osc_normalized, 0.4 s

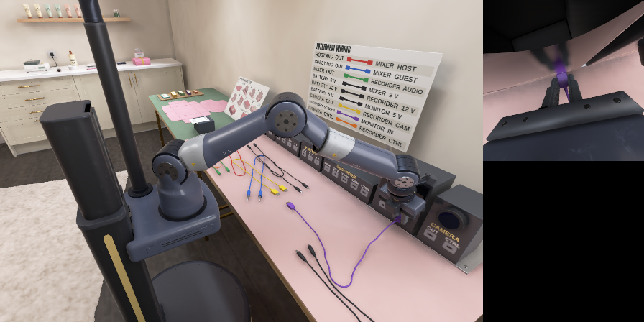R 660 -379 878, 42 0 -91, 1 -100 0, 19. Base. Camera -42 -670 1429, 38 77 -51, 89 -45 -1

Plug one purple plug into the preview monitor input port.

[-0.002, -0.003, -0.001, 0.000, 0.000, 0.000, 0.37, 0.000, 0.000, 0.000]
